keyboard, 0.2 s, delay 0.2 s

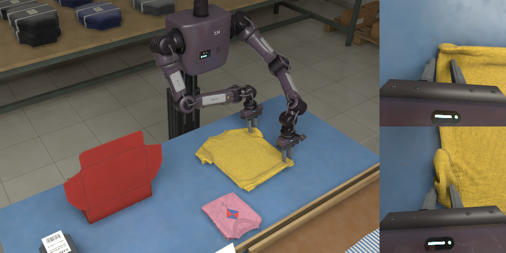R 326 1333 1762, 14 95 -28, -83 -4 -56, 26. L 466 1335 1528, 7 98 -20, -83 -5 -56, 31. Base. Camera 1350, -1 60 80, 100 1 0

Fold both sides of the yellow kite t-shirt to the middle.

R> a2 s1 x9 L> a1 s1 x20
